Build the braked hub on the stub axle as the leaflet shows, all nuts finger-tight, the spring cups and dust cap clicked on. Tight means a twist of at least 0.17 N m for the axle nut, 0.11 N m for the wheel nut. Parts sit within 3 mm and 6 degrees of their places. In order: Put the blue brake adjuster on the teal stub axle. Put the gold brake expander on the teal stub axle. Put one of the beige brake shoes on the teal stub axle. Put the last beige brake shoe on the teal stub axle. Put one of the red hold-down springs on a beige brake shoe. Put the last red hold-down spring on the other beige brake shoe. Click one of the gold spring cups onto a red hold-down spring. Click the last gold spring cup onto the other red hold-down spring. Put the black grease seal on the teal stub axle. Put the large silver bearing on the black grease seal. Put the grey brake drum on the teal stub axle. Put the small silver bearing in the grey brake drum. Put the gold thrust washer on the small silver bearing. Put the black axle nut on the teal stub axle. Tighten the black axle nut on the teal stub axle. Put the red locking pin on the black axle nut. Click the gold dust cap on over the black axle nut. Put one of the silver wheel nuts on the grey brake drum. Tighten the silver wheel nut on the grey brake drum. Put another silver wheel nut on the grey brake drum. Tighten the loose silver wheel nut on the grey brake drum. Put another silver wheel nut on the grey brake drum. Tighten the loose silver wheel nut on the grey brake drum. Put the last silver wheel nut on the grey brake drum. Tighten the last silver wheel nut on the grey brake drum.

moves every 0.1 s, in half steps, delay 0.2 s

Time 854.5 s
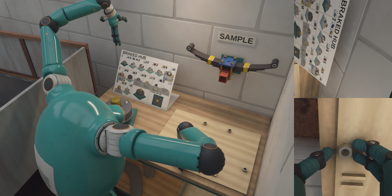C537 R539743436500600500536500593029t500476645i512522646m488523646e547650369 L465639596529587540526453584126t500586638i512415640m488414639e379608551

hold
Rt500504500i500496500m500496500
hold
Rt500504500i500496500m500496500
Rt500504500i500496500m500496500
Rt500504500i500496500m500496500
Rt500504500i500496500m500496500
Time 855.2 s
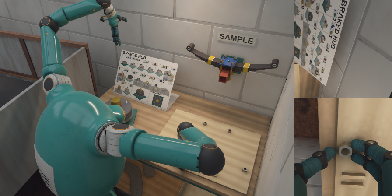C537 R539743436500600500536500593022t500480645i512520646m488519646e547650369 L465639596529587540526453584126t500586638i512415640m488414639e379608551

Rt500504500i500496500m500496500
Rt500502500i500495500m500496500
Rt500499500i500501500m500496500
Ri500501500m500496500
Rm500496501
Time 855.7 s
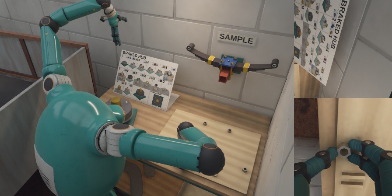C537 R539743436500600500536500593013t500484646i512516647m488514646e547650369 L465639596529587540526453584126t500586638i512415640m488414639e379608551

Rt500501500i500499500m500501500
Rt500506498i500495499m500498499
R500494500t500511496i500492497m500494497
R497480501500502500500t500513495i500490497m500491496
R485470517500510500500t500508497i500493497m500494497e503486512
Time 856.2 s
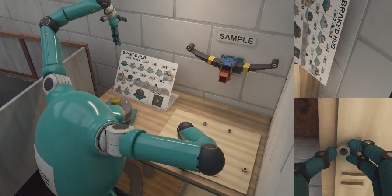C537 R539743436500600500536500593013t500484645i512516647m488511647e547650369 L465639596529587540526453584126t500586638i512415640m488414639e379608551

R466470544500522500500i500492497m500495498
R448472566500532500500
R439472575500538500500
R436470581500540500500t500508497m500494498
R436470581500542500500t500509497i500491497e521502607
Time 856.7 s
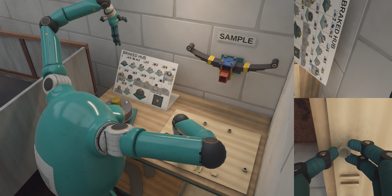C537 R533736444500600500550500587010t500486645i512515646m488510646e550649376 L465639596529587540526453584126t500586638i512415640m488414639e379608551

R436470581500542500500t500510496i500490496m500492497e513498610
R436470581502542501500t500511495i500489496e506498611
R435472580502542501500e497498611
R435470578500542500500e489494610
R436466581502542501500e477488606
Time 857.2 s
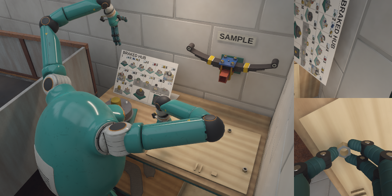C537 R515728466500600500579500562009t500486645i512515646m488509646e555650405 L465639596529587540526453584126t500586638i512415640m488414639e379608551

R435472580502542501500
R436470581502540501500t500509497i500491497m500494498
R436470581502542501500t500507497i500492497m500495498
R435470580502542501500
R435470578500540500500t500507497
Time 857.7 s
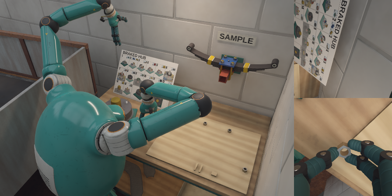C537 R498720487500600500596500527009t500486645i512515646m488510646e549648434 L465639596529587540526453584126t500586638i512415640m488414639e379608551

R435470578500542500500e438478582
R435470580502542501500
R436470581502540501500
R436470581502540501500t500508497
R438476577503540499500
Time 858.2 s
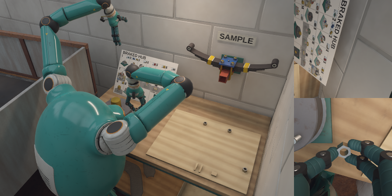C537 R480712509500600499599500488010t500485645i512515646m488509646e534643458 L465639596529587540526453584126t500586638i512415640m488414639e379608551

R440488574503538499500
R452506557502530501500t500509497i500491497m500494498
R475526530500516500500t500511496i500490496m500493497
R493528510502506501500t500509497i500491497m500494498
R499514502502502501500t500507497i500492497m500496498
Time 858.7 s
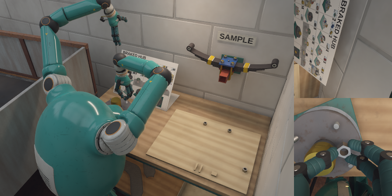C537 R464708529500600500589500454010t500485645i512515646m488509646e514642473 L465639596529587540526453584126t500586638i512415640m488414639e379608551

hold
R500500500
hold
R504504506
R508508517
